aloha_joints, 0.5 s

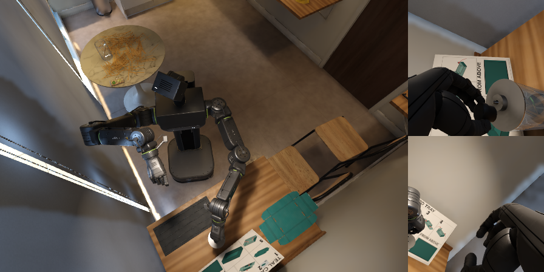R joints 137 41 -89 105 84 -71 55, 501 -82 1363, 41 13 -90, 86 27 43, 15, tips 14 20 90, 14 59 92, 5 37 62, -8 34 55, -18 33 50. L joints 86 17 -68 57 54 -69 2, 725 115 1066, 16 29 -94, -86 51 1, 18, tips 12 -22 104, 20 -54 105, 5 -52 105, -9 -36 47, -18 -35 43. Torso joints 725. Base. Camera 714 48 2205, -42 5 -91, 13 99 0
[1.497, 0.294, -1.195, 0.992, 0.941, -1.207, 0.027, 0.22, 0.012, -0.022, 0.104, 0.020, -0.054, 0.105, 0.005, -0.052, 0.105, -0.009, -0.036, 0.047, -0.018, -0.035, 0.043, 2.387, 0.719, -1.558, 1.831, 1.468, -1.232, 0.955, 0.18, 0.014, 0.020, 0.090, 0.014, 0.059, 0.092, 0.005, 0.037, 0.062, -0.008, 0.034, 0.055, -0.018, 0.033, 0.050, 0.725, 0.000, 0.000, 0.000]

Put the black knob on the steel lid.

[1.505, 0.185, -1.194, 0.810, 0.893, -1.162, 0.027, 0.04, 0.014, -0.033, 0.101, 0.019, -0.047, 0.103, 0.005, -0.048, 0.104, -0.009, -0.036, 0.047, -0.018, -0.035, 0.042, 2.385, 0.722, -1.559, 1.837, 1.465, -1.230, 0.959, 0.19, 0.014, 0.020, 0.090, 0.014, 0.058, 0.092, 0.005, 0.037, 0.062, -0.008, 0.034, 0.055, -0.018, 0.034, 0.050, 0.727, 0.000, 0.000, 0.000]
